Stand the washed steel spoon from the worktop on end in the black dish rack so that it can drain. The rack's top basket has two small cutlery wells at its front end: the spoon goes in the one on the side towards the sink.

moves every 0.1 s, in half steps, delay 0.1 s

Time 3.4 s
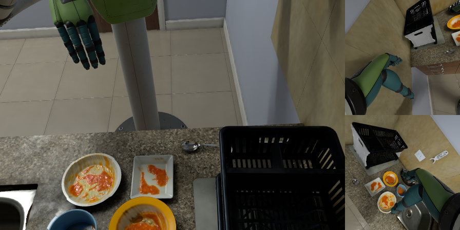C550 R450606391499600500542500409096t515488623i521606624m504606625r487607622l472604602e375608437 L553612468500600500457500590096t515512623i521394624m504394625r487393622l472396602e566574572

hold
Lm500502500
Li498500500m500519499r500511501l500502501
Li496500500m500544485r500542494l502524507
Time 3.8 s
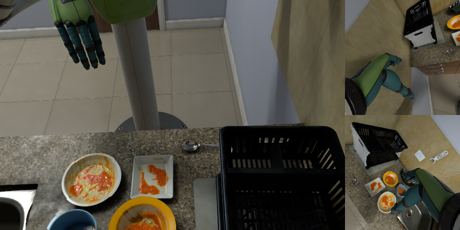C550 R450606391499600500542500409096t515488623i521606624m504606625r487607622l472604602e375608437 L553612468500600500457500590096t515512623i521394624m504396625r487394622l472396602e566574572

Li495500500m501555462r502563467l506554496
Lm502540457r503550448l507561468
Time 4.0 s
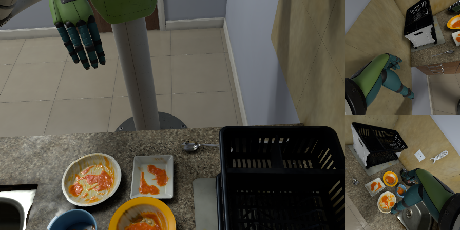C550 R450606391499600500542500409096t515488623i521606624m504606625r487607622l472604602e375608437 L553612468500600500457500590085t515512623i518395624m504429617r487424620l473412608e566574572

Li498500500m502517470l505538455
Lm501504488l501511465
